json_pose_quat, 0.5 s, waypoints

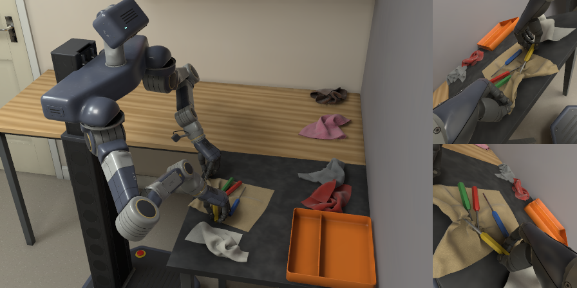R 376 -62 17, 1 -1 -100, 89 46 1, 11, tips 15 33 125, 15 60 126, 4 59 126, -13 51 122, -27 52 110. L 280 142 27, -2 -8 -100, -96 28 0, 0, tips 16 -45 124, 24 -50 126, 4 -46 125, -13 -47 122, -27 -49 109. Base. Camera 761 -1295 1129, -25 81 -54, 96 29 -1
{"right": {"position": [0.376, -0.062, 0.017], "rotation": [0.009, 0.522, 0.853, 0.000], "gripper": 0.011, "thumb": [0.015, 0.033, 0.125], "index": [0.015, 0.060, 0.126], "middle": [0.004, 0.059, 0.126], "ring": [-0.013, 0.051, 0.122], "little": [-0.027, 0.052, 0.110]}, "left": {"position": [0.280, 0.142, 0.027], "rotation": [0.033, 0.598, -0.800, 0.024], "gripper": 0.000, "thumb": [0.016, -0.045, 0.124], "index": [0.024, -0.050, 0.126], "middle": [0.004, -0.046, 0.125], "ring": [-0.013, -0.047, 0.122], "little": [-0.027, -0.049, 0.109]}, "base": [0.000, 0.000, 0.000]}

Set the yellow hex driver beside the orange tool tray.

{"right": {"position": [0.380, -0.070, 0.019], "rotation": [0.009, 0.523, 0.853, -0.001], "gripper": 0.000, "thumb": [0.020, 0.070, 0.107], "index": [0.020, 0.036, 0.116], "middle": [0.004, 0.047, 0.120], "ring": [-0.013, 0.050, 0.122]}, "left": {"thumb": [0.017, -0.064, 0.115], "index": [0.020, -0.036, 0.120], "middle": [0.005, -0.041, 0.123]}}
